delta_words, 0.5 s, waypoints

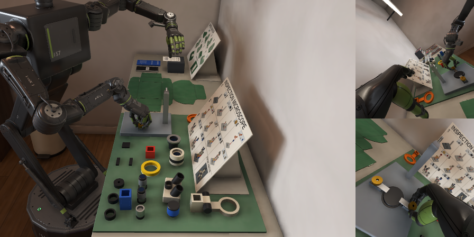R -123 722 1057, -1 100 1, 100 1 8, 16, tips 16 32 123, 24 65 125, 6 63 124, -10 42 56, -22 42 51. L 5 503 1376, 10 87 -49, -18 50 85, 96, tips 15 12 123, 21 -106 124, 4 -106 125, -13 -107 122, -28 -104 102. Base. Camera 778, 3 54 84, 100 -6 0

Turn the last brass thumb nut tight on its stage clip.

R right 1 away 1 tipnear 1 cw 62 close 15t502511497i498493498m500496498r500500500l500500500 L away 1 B500500500
